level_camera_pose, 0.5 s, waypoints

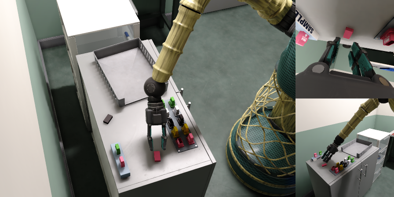R 59 1193 728, 6 71 -70, 100 0 8, 36. Base. Camera 1264, 1 78 63, 100 -2 0
R515798432506571430600500508036 B500500500

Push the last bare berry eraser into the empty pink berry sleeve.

R515808432
